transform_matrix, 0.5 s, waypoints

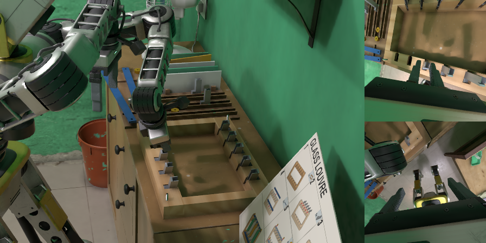R 278 -25 326, 0 0 -100, 0 -100 0, 110. L 391 144 110, 15 50 -85, 37 -83 -42, 23. Base. Camera 638 -1161 941, -13 86 -50, 98 18 5
right matrix: 1.000 0.000 0.000 0.278 0.000 -1.000 0.000 -0.025 0.000 0.000 -1.000 0.326; gripper: 0.110
left matrix: 0.916 0.370 0.153 0.391 0.253 -0.831 0.495 0.144 0.311 -0.415 -0.855 0.110; gripper: 0.023
base: 0.000 0.000 0.000

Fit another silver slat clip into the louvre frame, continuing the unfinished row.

right matrix: 1.000 0.000 0.000 0.278 0.000 -1.000 0.000 -0.024 0.000 0.000 -1.000 0.326
left matrix: 0.906 0.396 0.149 0.419 0.340 -0.891 0.302 0.336 0.253 -0.223 -0.941 0.119; gripper: 0.032
